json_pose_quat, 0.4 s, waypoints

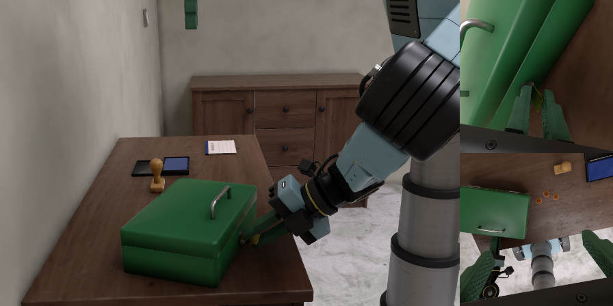R 482 -69 1244, 0 0 -100, 0 -100 0, 110. L 379 130 883, 76 -22 -61, -64 -5 -77, 14. Camera 458 889 1287, -5 -95 -31, -100 5 -1
{"right": {"position": [0.482, -0.069, 1.244], "rotation": [0.000, 1.000, 0.000, 0.000], "gripper": 0.110}, "left": {"position": [0.379, 0.130, 0.883], "rotation": [0.222, -0.618, 0.652, -0.379], "gripper": 0.014}}

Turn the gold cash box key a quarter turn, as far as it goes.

{"left": {"position": [0.378, 0.128, 0.881], "rotation": [0.279, -0.484, 0.759, -0.334], "gripper": 0.018}}
